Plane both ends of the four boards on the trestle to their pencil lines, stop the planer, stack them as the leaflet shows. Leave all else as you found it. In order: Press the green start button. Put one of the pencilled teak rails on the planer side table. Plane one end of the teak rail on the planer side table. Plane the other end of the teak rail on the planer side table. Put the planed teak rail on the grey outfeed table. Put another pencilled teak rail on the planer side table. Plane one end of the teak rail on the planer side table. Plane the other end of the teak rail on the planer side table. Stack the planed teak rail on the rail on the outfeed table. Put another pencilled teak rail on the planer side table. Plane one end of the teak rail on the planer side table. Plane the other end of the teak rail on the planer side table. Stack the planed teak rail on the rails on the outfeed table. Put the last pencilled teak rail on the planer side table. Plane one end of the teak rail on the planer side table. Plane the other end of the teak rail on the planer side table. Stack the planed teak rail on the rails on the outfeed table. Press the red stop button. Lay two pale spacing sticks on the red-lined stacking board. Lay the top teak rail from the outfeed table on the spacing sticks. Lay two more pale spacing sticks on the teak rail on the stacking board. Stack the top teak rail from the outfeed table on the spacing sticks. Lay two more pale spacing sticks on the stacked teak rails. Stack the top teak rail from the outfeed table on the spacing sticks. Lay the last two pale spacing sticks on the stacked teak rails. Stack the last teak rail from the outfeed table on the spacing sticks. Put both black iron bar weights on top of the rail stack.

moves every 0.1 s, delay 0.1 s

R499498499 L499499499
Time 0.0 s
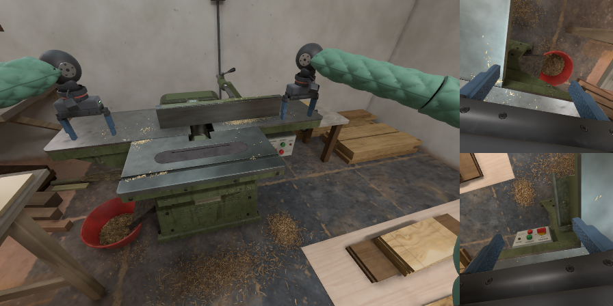C536 R568587429500600500403500475110e657549340 L385587392500600500403500475110e322547284 E485536

E510504
E535514
E568528
E593538
E601541
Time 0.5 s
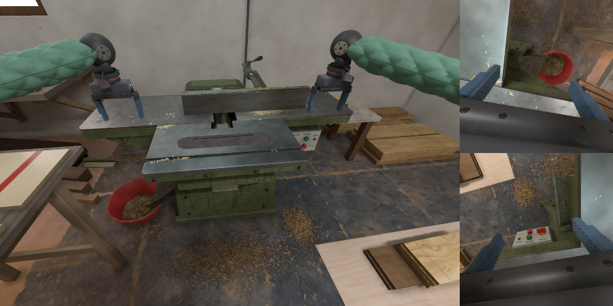C540 R601585415500600500400500492110e673548312 L415585410500600500400500492110e334546314 E495540

E586535
E555523
hold
hold
hold
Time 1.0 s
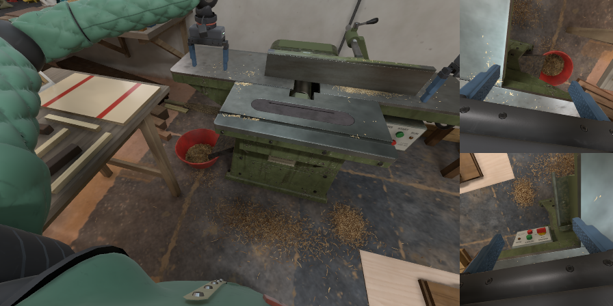C549 R659583369500600500404500527110e691545247 L483583430500600500404500527110e373543369 E516549

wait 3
R499498499 L499498499
R499496499 L499497499
R499493499e499496507 L499493499e505497503
R499489499e499492508 L499489499e504492502
R498485499e499487507 L499486499e504488502
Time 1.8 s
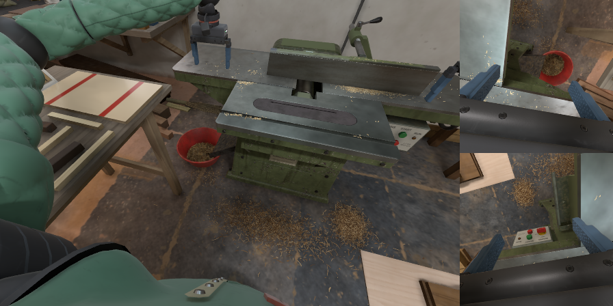C549 R660583368500600500404500528110e691545246 L484583430500600500404500528110e374543369 E516549

R498482499e498484507 L498483499e506486504
R499477499e498480507 L499478499e506482504
R499475499e498480508 L499476499e506482504
R499473499e498480508 L499473499e506481504
R499472500e498479508 L499473500e506480504
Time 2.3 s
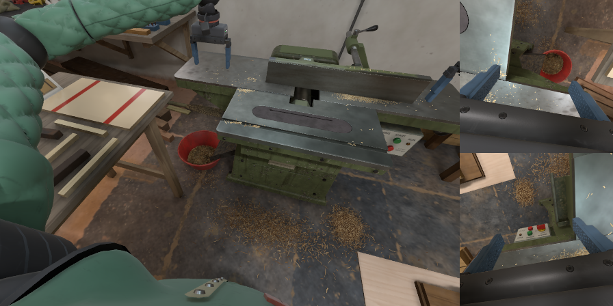C549 R659582368500600500404500528110e691545246 L484582430500600500404500528110e374543369 E516549

R499475500e498479508 L499476499e505479503
R498480499e498482507 L498481499e504483503
R499478499e498482507 L498479499e505483504
R499477499e498480508 L499477499e506481504
R499476499e498479508 L499477499e505480504
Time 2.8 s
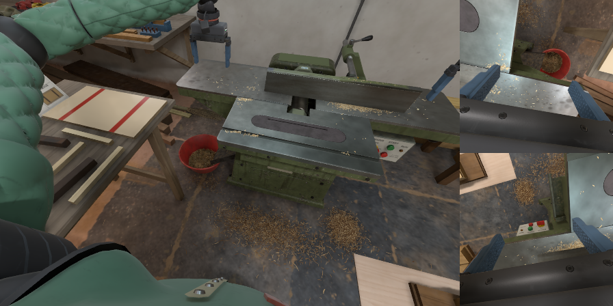C549 R659581368500600500404500528110e691544246 L484581430500600500404500528110e374541369 E516549

R499476499e498479508 L499477499e506481504
R498477499e498479508 L499477499e506481504
R498477499e498480508 L499478499e506482504
R499477499e498481508 L498478499e505481503
R499480500e498483508 L498481499e505483503
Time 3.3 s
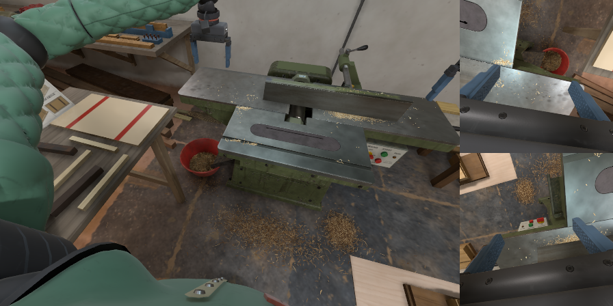C549 R659581368500600500404500528110e690545246 L484581430500600500404500528110e374543369 E516549

R498483499e498486508 L499483499e506487504
R498483499e498485508 L499483500e506487504
R499483499e498485508 L499483500e506486504
R499481499e498485508 L499482499e506486504
R499480499e498484508 L499481499e506485504
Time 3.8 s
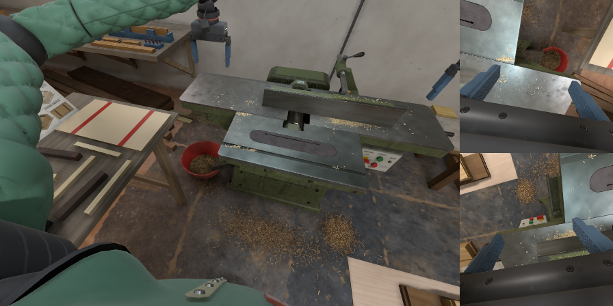C549 R659581367500600500404500528110e690544246 L484581430500600500404500528110e374542369 E516549

R498482499e498485508 L498483499e505486504
R498479499e498482509 L498479499e506483504
R499477499e498480509 L499477499e506481504
R499477499e498480508 L499478499e506481504
R498477499e498479509 L499478499e506481504
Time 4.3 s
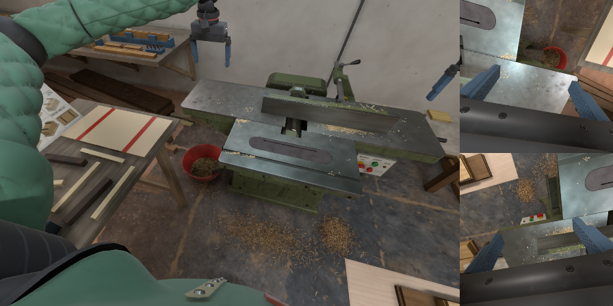C549 R659581367500600500404500528110e690544245 L484581430500600500404500528110e373541369 E516549

R498475500e498478509 L498476499e506480504
R499474499e498478509 L498476499e506480504
R499476499e498479509 L498477499e506480504
R498475499e498478509 L499476499e506479504
R498475499e498478509 L499476499e506479504
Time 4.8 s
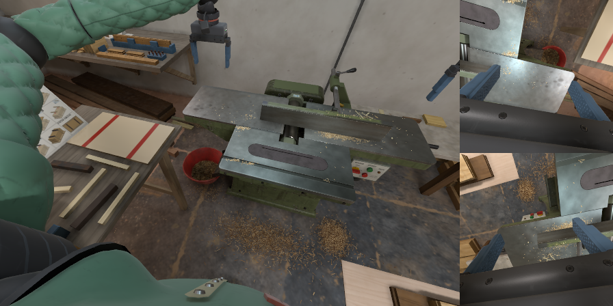C549 R659581367500600500404500528110e690544245 L484581430500600500404500528110e373542369 E516549

R499475499e498478509 L499476499e507480504
R499478499e498481509 L498478499e506482504
R498480499e498482509 L498480499e506483504
R498482499e498481509 L499482499e506483504
R498484499e498483509 L499486499e506485504
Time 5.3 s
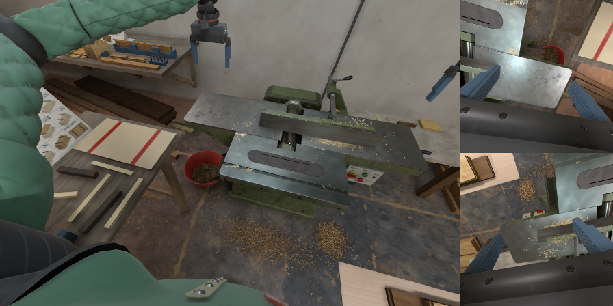C549 R659581367500600500404500528110e690544245 L484581429500600500404500528110e373542369 E516549

R499488499e498489509 L498489499e506491504
R499492499e498494508 L498493499e506497504
Re498500510 L499496499e507499504
Le507500504
hold
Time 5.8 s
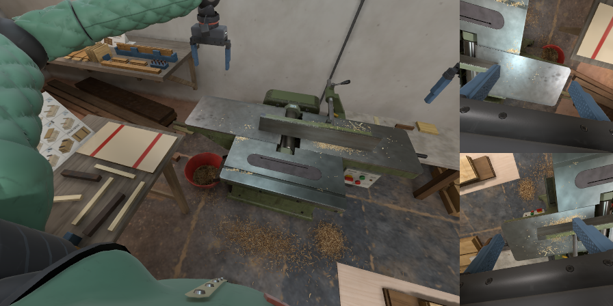C549 R659583367500600500404500528110e691545245 L484583429500600500404500528110e373543369 E516549

hold
L498498499
B501499501
B504495510
B510487525
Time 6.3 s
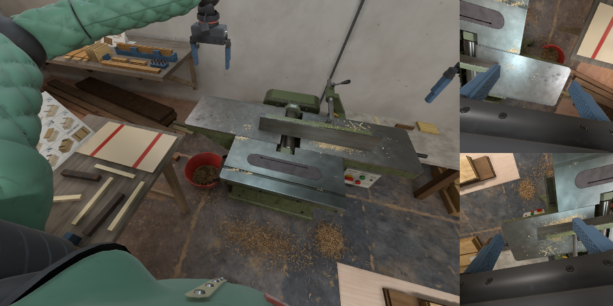C549 R659582367500600500404500528110e691545245 L484582429500600500404500528110e373543368 E516549

B516479539
B522472551
B525469558
B526468561
B525469560
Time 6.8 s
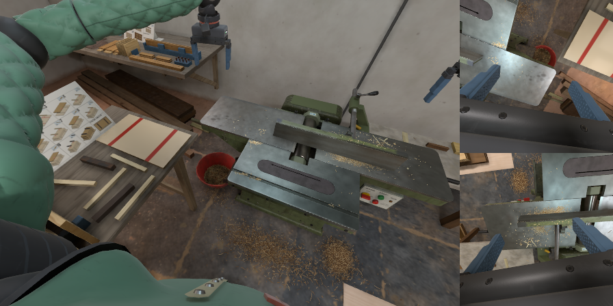C549 R660583368500600500404500528110e692546252 L484583431500600500404500528110e373543367 E516549

B522473552
B517479540
B510488524
hold
hold
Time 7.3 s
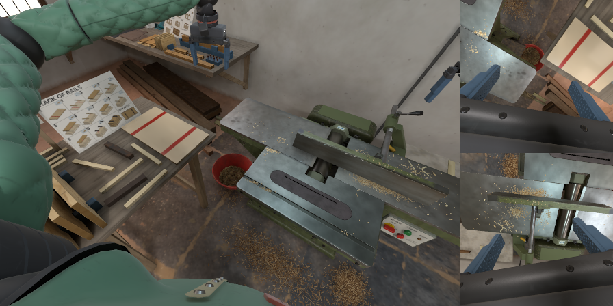C549 R658583367500600499404500528110e689545244 L483583429500600500404500528110e371543367 E516549

hold
hold
hold
hold
hold
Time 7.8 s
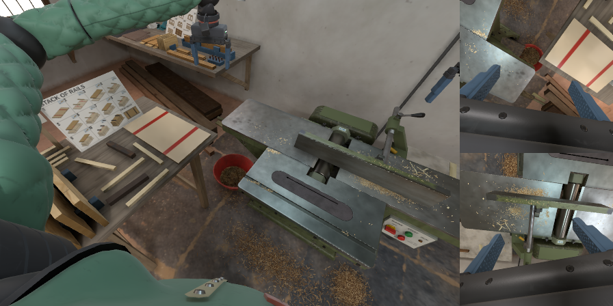C549 R660582367500600500404500528110e691546245 L484582430500600500404500528110e373543369 E516549

hold
hold
hold
R500509493502501499460 L488503493500504500470
R502522487503501499460 L477508486500509500500
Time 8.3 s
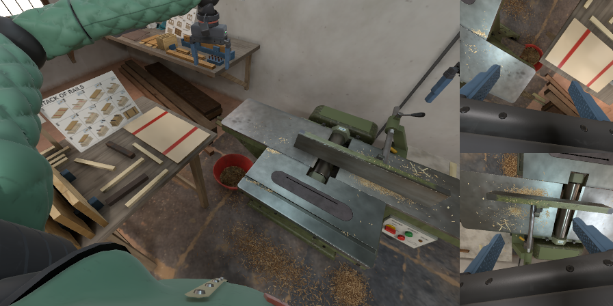C549 R659582367500600500404500528110e690545245 L484582429500600500404500528110e373543368 E516549

R504537477505501498460 L462513476501514499500
R505547471507502497460 L452515470501518499500
R506552466508503497460 L446517466501521499500e455511465
R507552466508503497460 L446518466500521499500e456510462
R507552465508503497466 L446519467500521499500e459511460
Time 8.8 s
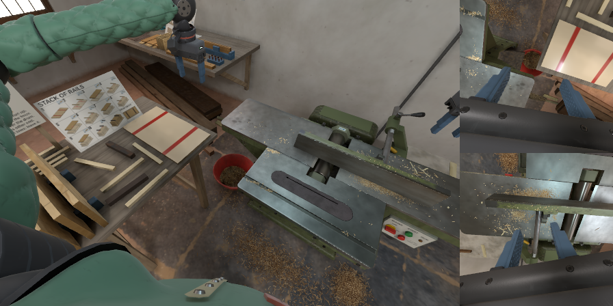C549 R662604355505599510405501531034e693553226 L463590417501600502416500554080e352548354 E516549

R507550465507502497500 L447520468500521500500e460510457
R508548462507502497500 L447519468500521500500e463508455
R508547458507503497500 L445519467500521500500e463506450
R508544453506502497500 L445517467500521500500
R508541450505502497500 L444516466500521500500
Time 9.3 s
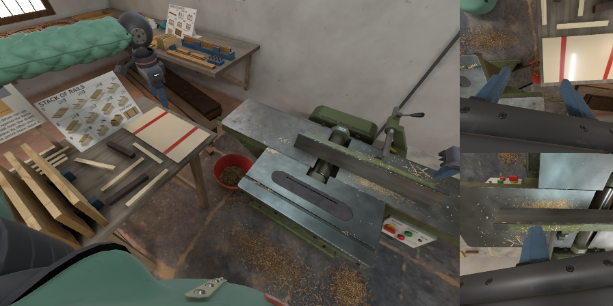C549 R667629338511597522407502536000e693557202 L438600402502600502440500580080e329552327 E516549

R508537450505502497500 L446514467500521500500
R508537448505502498500 L444514468500521500500
R508535449504502498500 L445514469500521500500
R509535449504502497500e489494465 L445513469500521501500e490500470
R509537449505501497500 L444512468500521501500e485499441
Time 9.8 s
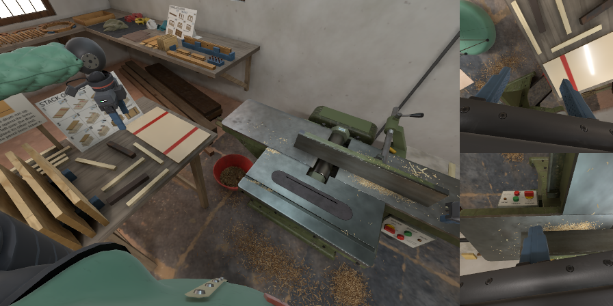C549 R672654309517593531408504540000e688553178 L405610383504600501481499598080e313553294 E516549

R510538454506502497500 L444511468501520500500e487498436
R511543473508504496500 L446509469501519500500e492497442
R513546495512505494500 L452508473500518501500e495497452
R514548509513505493500 L453508476499518501500
R514547513514505493500 L455507477500517501500
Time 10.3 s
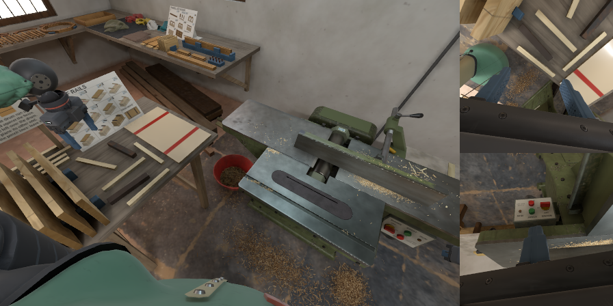C549 R678676292527586543411505546000e685553171 L376616368503600501518499598080e308552262 E516549

R513544514514505493500 L457507476500516502500
R514546514515505493500 L453507473500517502500
R515547514515506493500 L452507472500518501500e504499458
R515548518514505493500 L457506475500516501500e504501463
R517548522512504494500 L467504481500512501500e504500476
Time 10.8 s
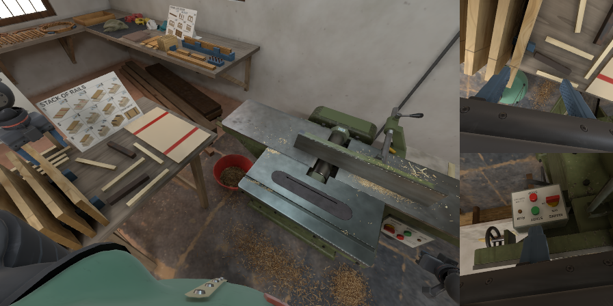C549 R685700298540570559416503554000e692565196 L353621356501600499546500589080e308549237 E516549

R519545526508503496500 L480503489500507501500
R519540527504502498500e495538535 L492501496
R516529522e494530521
R512522515 L500499498500500500500
R507509509
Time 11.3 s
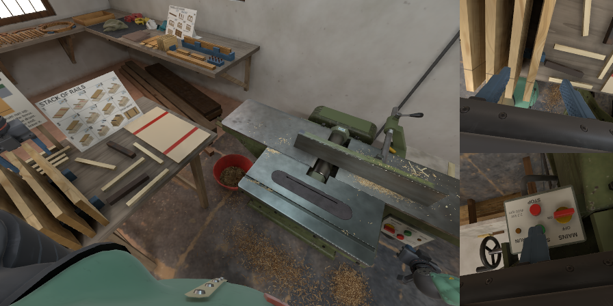C549 R695726311547558566419500558000e691584218 L341622350500600500559501581080e309548229 E516549

hold
hold
hold
hold
hold
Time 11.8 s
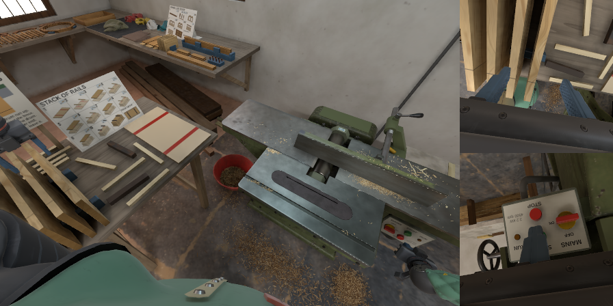C549 R697729313548558566419500558000e691586221 L341622349500600500559500581080e310549229 E516549

L500498499
L500497499
hold
hold
R505499505
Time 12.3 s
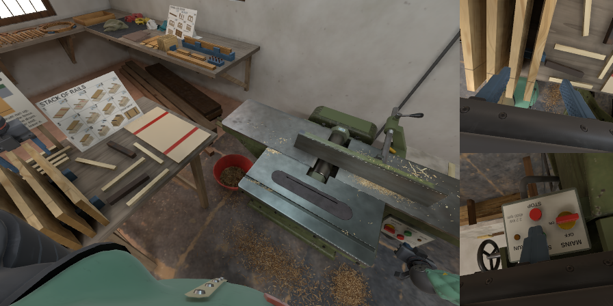C549 R697729313548558566419500558000e690586221 L341622350500600500559500581080e310548229 E516549

R510499512
R514500518
R516500521
R513500517
R509499511
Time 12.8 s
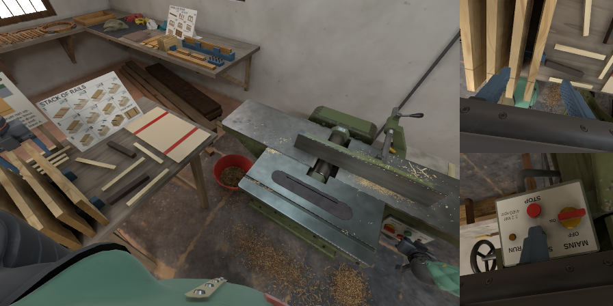C549 R702729321548558566419500558000e690588224 L341622350500600499559500581080e310548229 E516549

R505498507e499502509
R504498504e500500508
R501498501 L501499499
R497498495
R489498484
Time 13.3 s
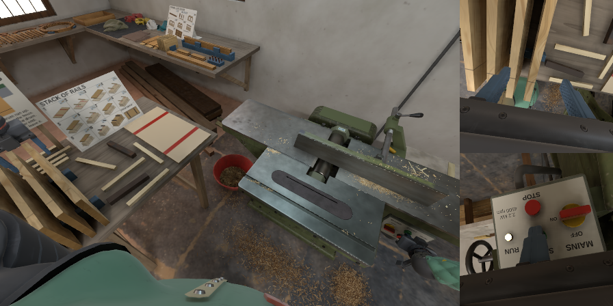C549 R704729324548558566419500558000e690588227 L341622350500600500559500581080e310548229 E516549

R484498477
R485499478
R490499484
R495499492
hold
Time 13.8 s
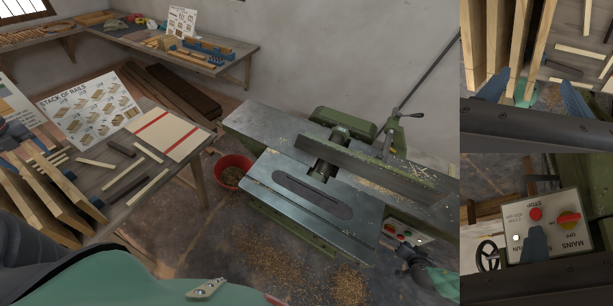C549 R698729314548558566419500559000e690587221 L341622349500600500559500581080e310548229 E516549

hold
hold
hold
hold
hold
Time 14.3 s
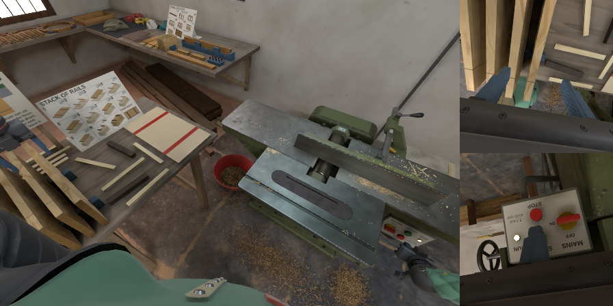C549 R697729314548558566419500559000e690587220 L341622350500600499559500581080e310548229 E516549

hold
R500499499
hold
hold
hold
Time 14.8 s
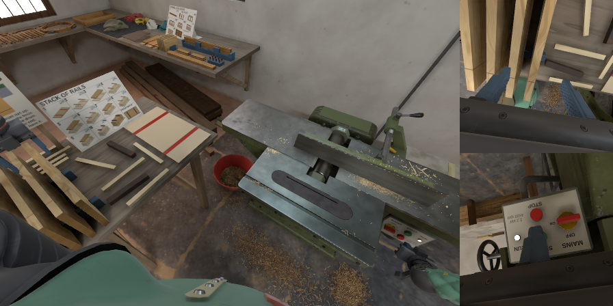C549 R697729314548558566419500559000e690587220 L341622350500600500559500581080e310548229 E516549

hold
hold
hold
hold
hold
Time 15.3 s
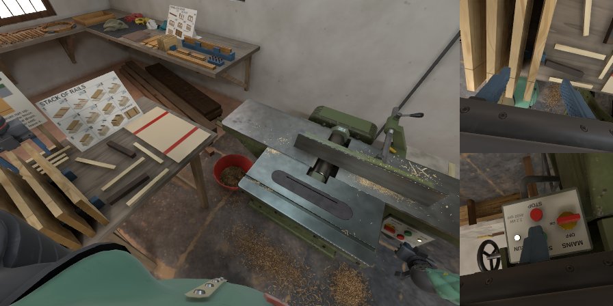C549 R697729314548558566419500559000e690587220 L341622350500600500559500581080e310548229 E516549

hold
hold
hold
hold
hold
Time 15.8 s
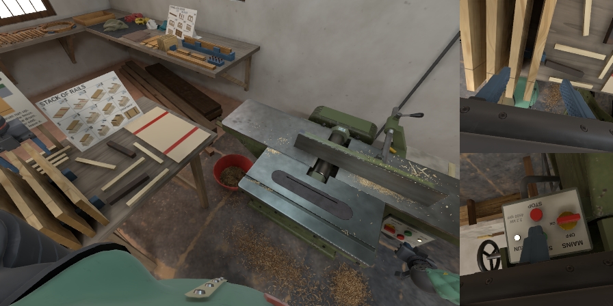C549 R697729314548558566419500559000e690587220 L341622350500600500559500581080e310548229 E516549

hold
R495488493e502491496 L493508504500500500466
R491475487 L485520509
R486459480499500500500 L475534516e496502520
R481449475497499502500 L469544521
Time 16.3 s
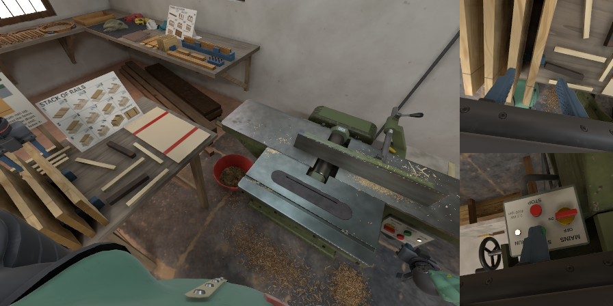C549 R695724311548558566419500559000e691583217 L338626352500600499559501581055e309548231 E516549

R480442474492497504500 L469550522
R480443477487495506500 L475550516
R482446481486494507500 L486544509
R483450482485493507500 L496541503
R481453485485491507500e494485474 L501534499e499510513
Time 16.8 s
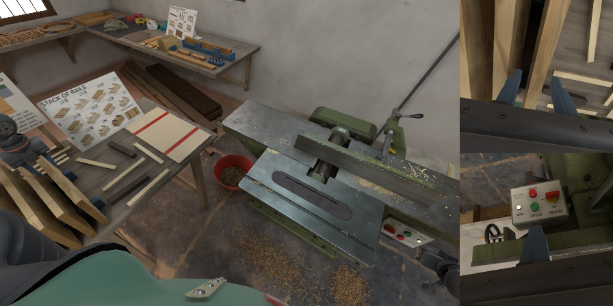C549 R686699300541570559416503555000e691562190 L325651361500600499559501581046e308550246 E516549

R477456489485488505500e491479467 L501523498e499511508
R471454490484483504540 L501516500501500500460
R464458499486478501540 L501508499501500500460
R457469507487472498540 L500502499500500500460
R454479515489468495540 L500499499500500500460
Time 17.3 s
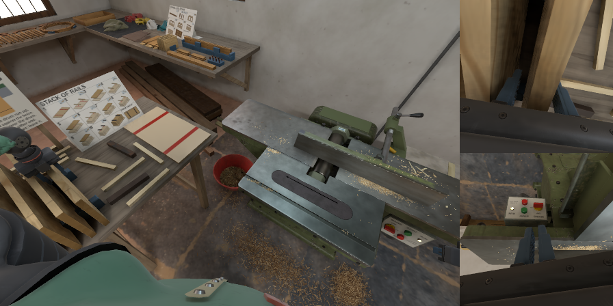C549 R671672294522588542405510528019e686549173 L325665362500600500559500581043e307552252 E516549

R457489520493467493540 L500499499500500500478
R458494522494466493540
R461496521495467493530 L500497499500500501500
R463496521495467494500 L500490499
R467497521495467494500 L500479499
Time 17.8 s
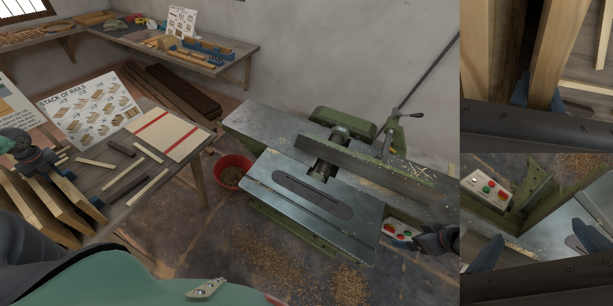C549 R647666304508592537408522466110e690555184 L325665361500600500559500581022e307551251 E516549

R472498520494467494500 L501460499e501499486
R477499518494467494500 L502443498e502499480
R482499518494467495500e505514536 L502438498e501498482
R485500518493467495500 L501442498
R488500518493467494500 L501456500
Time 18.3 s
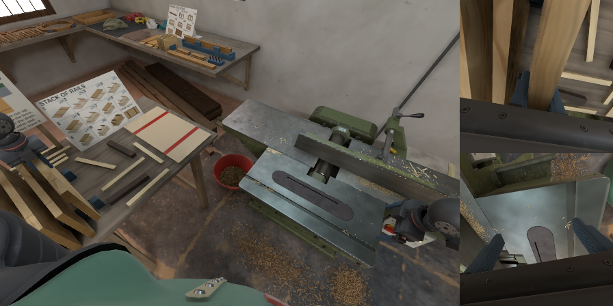C549 R634665314499596529444523421110e694564199 L326649361501600499559500580021e309551242 E516549

R490502518492467494500 L500470501
R492501518492467495500 L500483501
R493500517493467495500 L500491499e500504501
R494501516493467495500
R495501515493469495500e497506542
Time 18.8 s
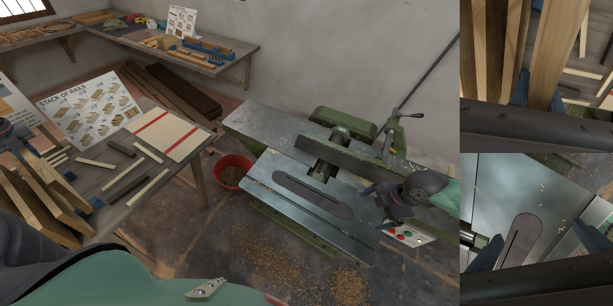C549 R628666325495599512504513401110e694570219 L325634361500600499559501581022e308550239 E516549

R496500512494475496500e497504536
R498499508496483497500
R500500503498491498500
R500499501
hold
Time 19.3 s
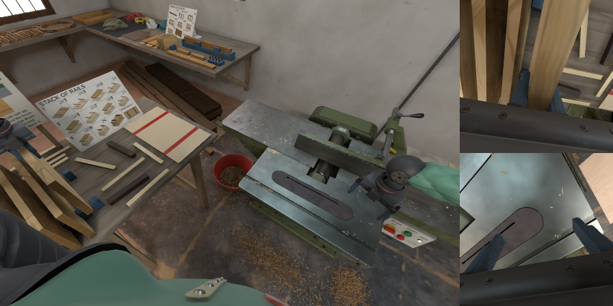C549 R625667332500600500549500413110e693573232 L325634360500600499559500581022e309550238 E516549

hold
hold
hold
R502500499
hold
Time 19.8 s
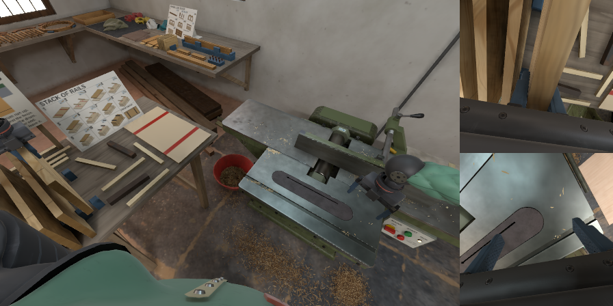C549 R625667332500600500549500413110e693573233 L325634361500600500559500581022e309550238 E516549

L501493498
hold
hold
L501494499
hold
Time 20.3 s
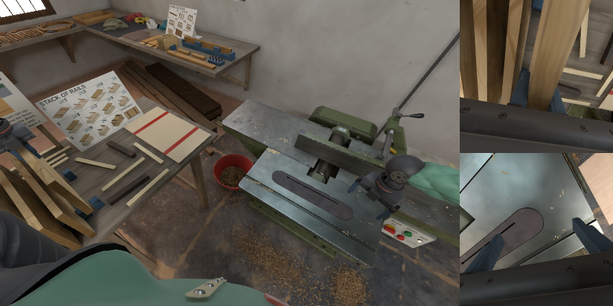C549 R625667332500600500549500413110e693573232 L325634360500600499559500581022e309550238 E516549

L503494500501500500500
L512496505502499499500
L523498512504499498500
L538501520506499496500
L548503526508498495500e498508527
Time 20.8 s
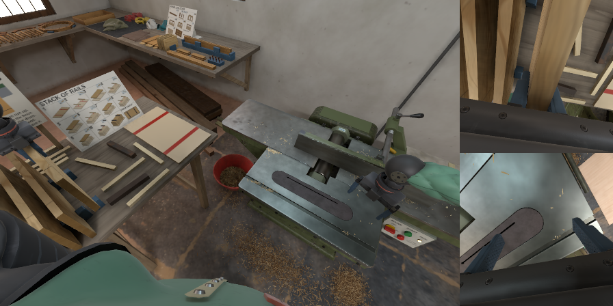C549 R626667332500600500549500413110e693573233 L330635364502600503557497582022e309551241 E516549

L555505530509498495500e497510532
L554504530509498495500e500509533
L555504530509499494500e500506535
L553503529509499494500e501505537
L555503530510498495500e502503542
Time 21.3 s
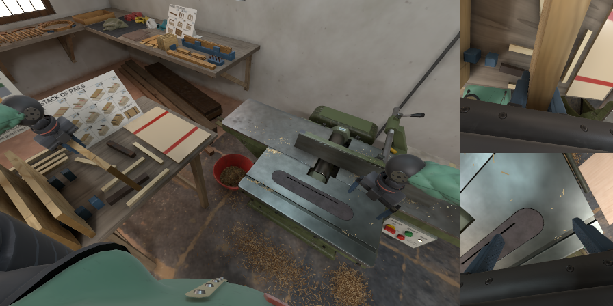C549 R625666332500600500549500413110e693572232 L357641379510598519551478583022e308554254 E516549

L555503528509498495500e503503542
L557503527510499494500e506504546
L556503526510499494500e507502546
L557504523510499494500e509503547
L557503521510500493500
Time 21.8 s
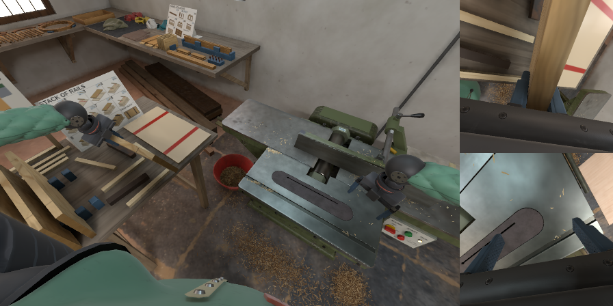C549 R625667332500600500549500413110e693573232 L386646396517591538543458580022e309556275 E516549

L558503518511500493500
L560503513511500493500
L563503507511501493500
L561503501511502493500
L562502496512502493500
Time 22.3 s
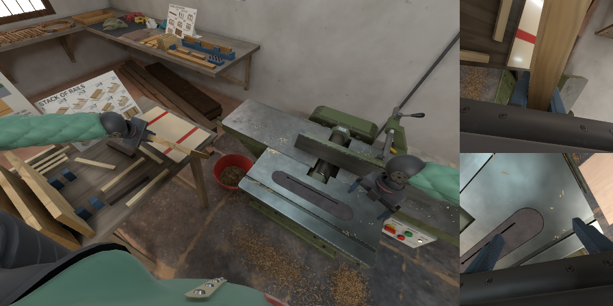C549 R625666331500600500549500413110e693572231 L418651405525579555534439572022e315557299 E516549

L563502492512502492500e522510546
L561503487511503493500e522511544
L559502484511503493500
L560502478511503493500
L558501475511504493500
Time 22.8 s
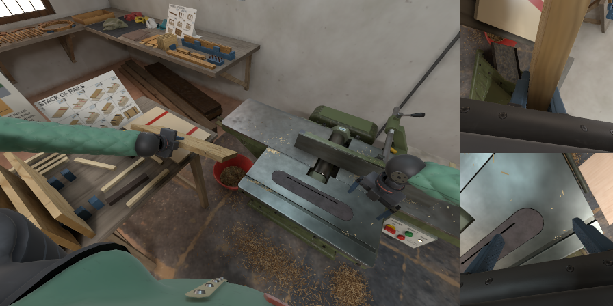C549 R625666331500600500549500413110e692572231 L446655403533565569528424559022e326564321 E516549

L556501470512504493500
L554501467511504493500e532532533
L553501463510505493500e534533531
L551500463511505493500e535536528
L548501463511505493500e536539524
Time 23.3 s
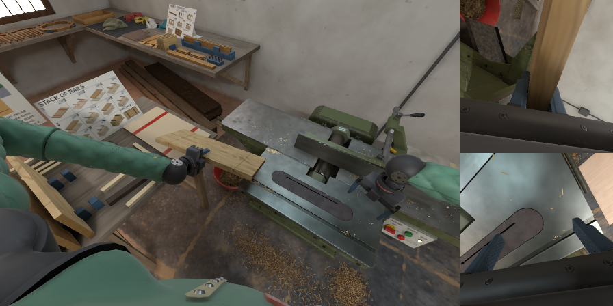C549 R624667331500600500549500413110e692572231 L479659386543545578520411541022e341580339 E516549

L549500462511505493500e541542523
L548500462510505493500e543541521
L549501461511504493500e546545519
L548501462511505492500e547545514
L547501462511505492500e548544510
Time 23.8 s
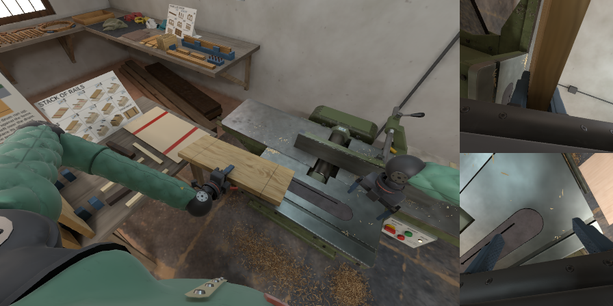C549 R624667331500600500549500413110e692572231 L502661368550528582513404524022e363603351 E516549

L547501461511505493500e552543508
L546503462510504493500e553541506
L542509466509504493500e550538501
L536518470509503494500e545537496
L521530481506503496500e530527493
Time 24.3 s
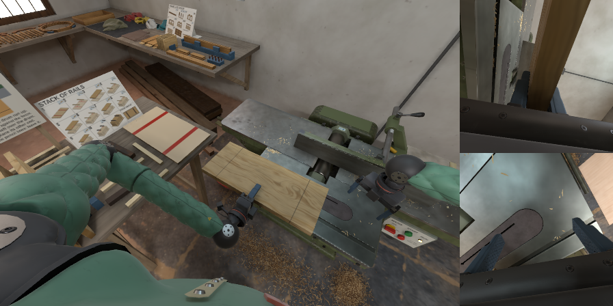C549 R624667331500600500549500413110e691572231 L530665347558506581502400505022e389627354 E516549

L508538492504501498500e518521491
L499537499e511515492
L498530499e510513493
L498515499e507507496
L499506500e505504498
